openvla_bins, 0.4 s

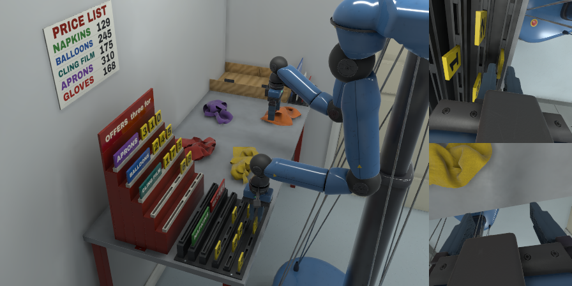R 266 -137 1854, -1 84 54, 34 -50 79, 94. L 148 260 1480, -2 84 54, 94 20 -28, 18. Base. Camera 1097, 1 -84 -54

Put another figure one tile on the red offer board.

128 128 128 128 128 128 255 128 136 133 128 127 126 48 128 128 128
